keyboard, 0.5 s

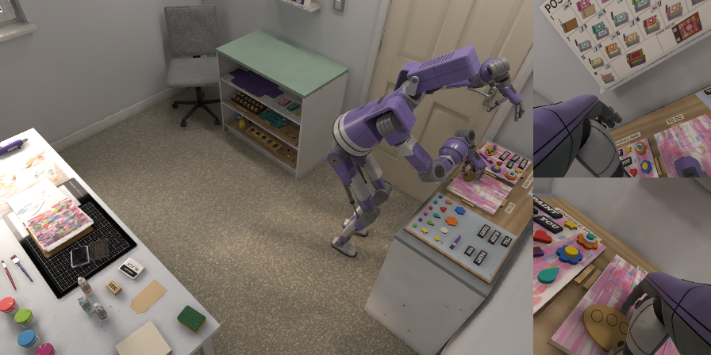R 1064 1388 1381, 0 100 0, 71 0 -70, 43, tips 15 7 124, 15 87 125, 6 44 67, -10 41 59. L 1086 1041 1419, 0 100 0, -84 0 54, 96, tips 15 12 123, 21 -106 124, 4 -106 125, -13 -107 122. Base. Camera 1440, 1 72 70, 100 -1 0

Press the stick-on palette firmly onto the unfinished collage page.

R> d8 r2 s9 x1 middle 0 0 6 ring 0 -1 6
